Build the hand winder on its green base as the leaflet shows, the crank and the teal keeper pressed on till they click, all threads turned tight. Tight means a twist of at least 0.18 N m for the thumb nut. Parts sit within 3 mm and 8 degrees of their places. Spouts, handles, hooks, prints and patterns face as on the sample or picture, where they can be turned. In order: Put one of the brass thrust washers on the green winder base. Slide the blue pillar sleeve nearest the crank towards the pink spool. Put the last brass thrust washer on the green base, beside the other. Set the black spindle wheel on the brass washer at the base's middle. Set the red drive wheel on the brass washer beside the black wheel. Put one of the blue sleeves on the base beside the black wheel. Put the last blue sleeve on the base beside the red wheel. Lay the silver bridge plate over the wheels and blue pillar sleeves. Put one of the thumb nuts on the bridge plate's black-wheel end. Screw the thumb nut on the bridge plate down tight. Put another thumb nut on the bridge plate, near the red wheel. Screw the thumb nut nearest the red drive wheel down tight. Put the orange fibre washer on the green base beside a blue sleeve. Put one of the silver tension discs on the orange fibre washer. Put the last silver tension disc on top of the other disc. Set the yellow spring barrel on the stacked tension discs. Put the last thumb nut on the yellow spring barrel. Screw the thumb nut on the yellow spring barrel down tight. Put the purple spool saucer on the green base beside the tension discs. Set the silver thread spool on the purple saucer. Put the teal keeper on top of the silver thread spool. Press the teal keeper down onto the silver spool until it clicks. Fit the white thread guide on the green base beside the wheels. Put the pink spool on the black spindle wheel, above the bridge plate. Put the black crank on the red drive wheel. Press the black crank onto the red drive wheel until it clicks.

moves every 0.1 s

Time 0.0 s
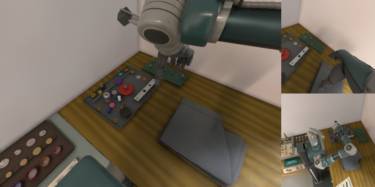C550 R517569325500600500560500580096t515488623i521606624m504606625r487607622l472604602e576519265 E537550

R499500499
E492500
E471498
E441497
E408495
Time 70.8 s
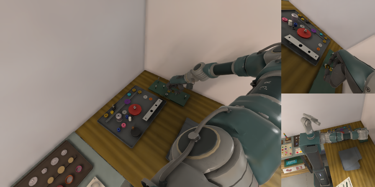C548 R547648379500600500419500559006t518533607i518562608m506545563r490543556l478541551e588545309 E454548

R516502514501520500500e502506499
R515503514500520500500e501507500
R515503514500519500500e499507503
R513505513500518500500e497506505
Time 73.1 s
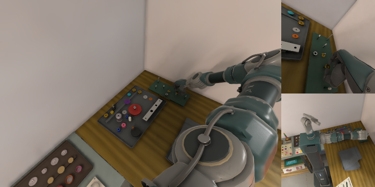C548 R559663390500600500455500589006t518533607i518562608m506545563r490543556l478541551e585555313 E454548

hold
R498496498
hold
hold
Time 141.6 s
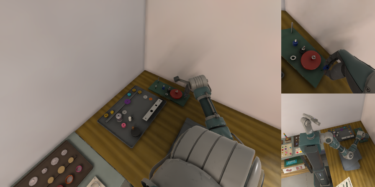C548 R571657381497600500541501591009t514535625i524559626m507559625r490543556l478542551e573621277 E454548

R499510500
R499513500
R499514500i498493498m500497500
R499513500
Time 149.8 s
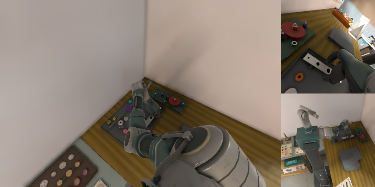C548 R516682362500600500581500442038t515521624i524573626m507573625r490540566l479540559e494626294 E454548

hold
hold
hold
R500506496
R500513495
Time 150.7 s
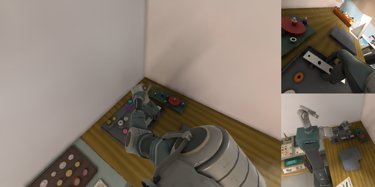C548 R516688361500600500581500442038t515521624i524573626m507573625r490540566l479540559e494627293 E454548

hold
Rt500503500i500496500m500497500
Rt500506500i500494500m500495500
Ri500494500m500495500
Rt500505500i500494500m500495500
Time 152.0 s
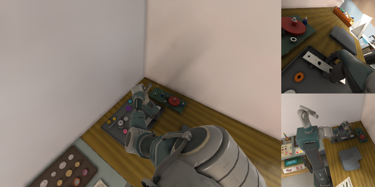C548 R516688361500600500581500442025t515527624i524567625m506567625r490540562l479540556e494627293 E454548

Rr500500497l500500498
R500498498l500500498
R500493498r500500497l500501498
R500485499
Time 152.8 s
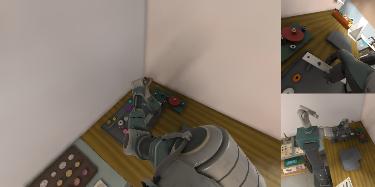C548 R517673361500600500583501444025t515526624i524566626m506567625r490541557l478541552e493627292 E454548

R522466497500486500500e499503494
R527480497500483500500e504506491
R529492498500481499500r500502499e513510489
R529496498500481499500
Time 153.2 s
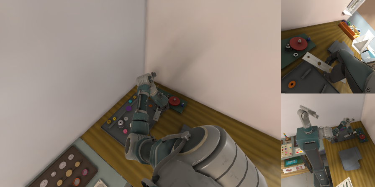C548 R528663361499600500594501465025t515527624i524566626m506567625r490542556l478542551e495630288 E454548

R528498499500481499500
R527499500501481499500
R525499503501481499500
R523498505501481500500e530509492
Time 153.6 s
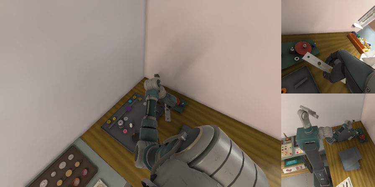C548 R539663361500600500600500492025t515527624i524566626m506567625r490543556l478542551e504635283 E454548

R520498507501481500500e531507494
R519499509500481500500
R517499512500481499500
R515499514501481499500
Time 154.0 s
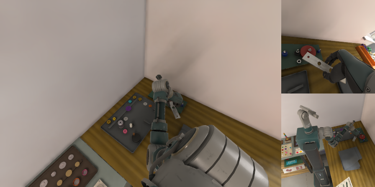C548 R546663365499600500599501516025t515527624i524566626m506567625r490543556l478542551e515637281 E454548

R512499516501481500500
R511498519501481500500
R508498522500481500500
R506498524500481500500
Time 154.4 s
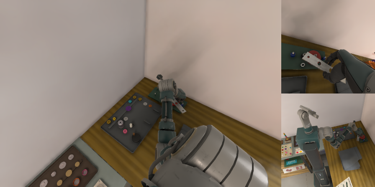C548 R551663373500600500590500543025t515527624i524566626m506567625r490543556l478542551e523637282 E454548

R505499526501481500500
R504499527501482500500
R504501526501483500500
R503502523501484500500
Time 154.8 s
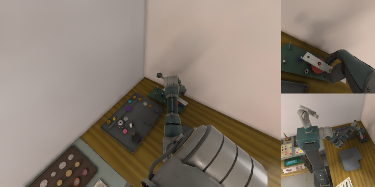C548 R553663384500600500576501565025t515527624i524566626m506567625r490543556l478542551e530634288 E454548

R503504518501486500500t503516496i498490497
R502506514501490500500
R501510509501493500500
R500514505501496500500
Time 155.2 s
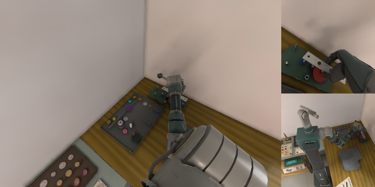C548 R554667392499600500562500579025t515526624i523566626m506566625r490543556l478542551e534633291 E454548

R500516501500498500500
R500515499
R500510499
hold
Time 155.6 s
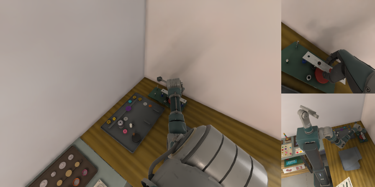C548 R554673393499600500560501580025t516526624i523566626m506566625r490543556l478542551e534633291 E454548

hold
hold
R500498498t501517495i499491497m500494498
hold
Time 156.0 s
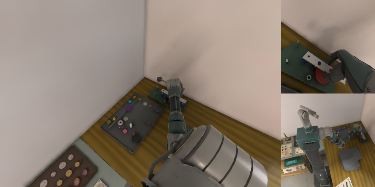C548 R554673393499600500560500580025t515526624i523566625m506566625r490543556l478542551e534633291 E454548

hold
hold
hold
R500503499
R500508500501499500500
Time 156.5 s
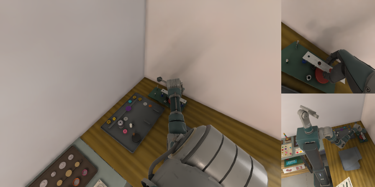C548 R554674393499600500560500580025t515527624i524566625m507567625r490543556l478542551e534633291 E454548

R499510501501498500500
R499508500
R500504500
R500500499
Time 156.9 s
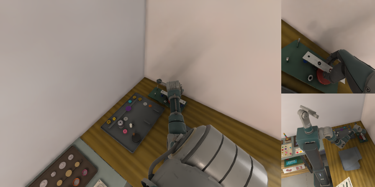C548 R554678394499600500559500581025t515527624i524566625m507567625r490543556l478542551e534633290 E454548

hold
hold
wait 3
R500500498
R500502498
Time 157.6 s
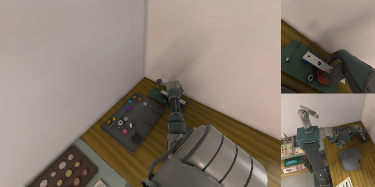C548 R554677394499600501559500581025t515527624i524566625m507567625r490543556l478542551e534633290 E454548

R501503498
R501502499500501500500
R500502499
R500502499
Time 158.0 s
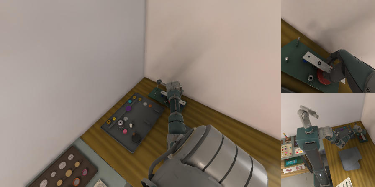C548 R554679394499600500560500580025t515527624i524566625m507567625r490543556l478542551e534633290 E454548

hold
hold
hold
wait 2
R500502498
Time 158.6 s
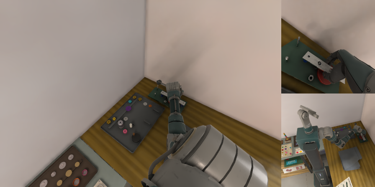C548 R554680394499600500560500580025t515527624i524566625m507567625r490543556l478542551e534633290 E454548

R500505498
R500506499
R500505499
R500503499
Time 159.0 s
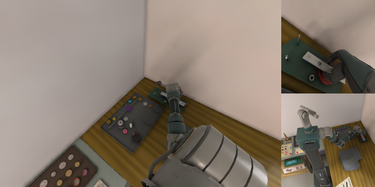C548 R554682394499600500560500580025t515526624i524566625m507567625r490543556l478542551e534633290 E454548

hold
hold
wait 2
Rt501508498i499495499m500497499
R500499498t500499500i500499500m500499500
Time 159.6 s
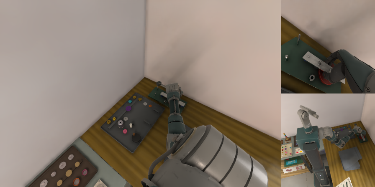C548 R554683394499600500560500580026t515526624i523566625m507567625r490543556l478542551e534633291 E454548

Ri500501500m500501500
Rt500499500i500502500m500502500
Rt500499500i500503500m500503500
R500499499t500498500i500503500m500503500
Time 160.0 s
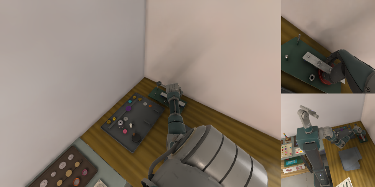C548 R554682394499600500560500580030t515524624i524569625m507569625r490543556l478542551e534633290 E454548

Rt500492500i500507500m500508500r500498504l501498502
Rt500491500l500499503
Rt500491500i500505500r500498507l501498506
Rt500494500l500499503
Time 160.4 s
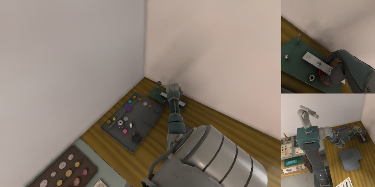C548 R554682394499600500560500580046t515515624i524576626m507576625r490541561l479540555e534633290 E454548

R500497498t500499500
R500491498t500502500r500500502l500499503
R500483498t500506500i500496500m500496500r500500503l501499504
R499472499t500506500m500495500
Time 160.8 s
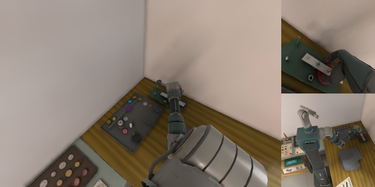C548 R554678394499600500560500580042t515517624i524574626m507575625r490541565l479539559e534633290 E454548

R494464499t500505500i500496500e503498505
R480461499t500502500m500499500
R466466500t500499500m499500500
R454479501t500501500i500499500m500499500
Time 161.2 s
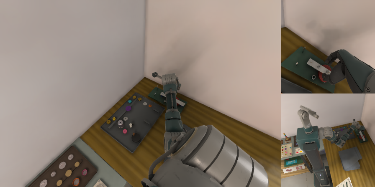C548 R544663394500600501560500580037t515520624i524572626m506572625r490541566l479539560e532633292 E454548

R447492501t501508499i500496499m500495499r500500499l500501498
R444499501t500502500i500501500m500499500r500499500l500501500
R445500501i500501500m500501500
R446500501r500500501l500500501
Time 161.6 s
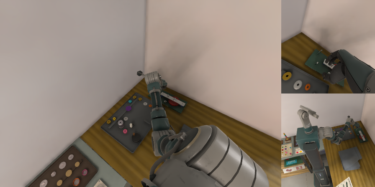C548 R524663395500600501560500580032t515523624i524571625m506570625r490540566l479540559e520632294 E454548

R447499501
R452499501499499500500
R459499501e488493509
R468499500500500500500e497494509
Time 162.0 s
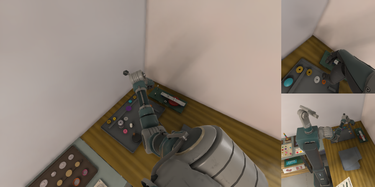C548 R504663396500600500559500581035t515522624i524571625m506572625r490540566l479540560e510630297 E454548

R477499500e497495507
R481499499
R485500499
R491500498
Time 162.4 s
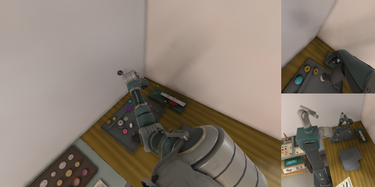C548 R495663397500600500559500580035t515522624i524571625m506572625r490540566l479540560e508628298 E454548

hold
hold
hold
R501499499
hold
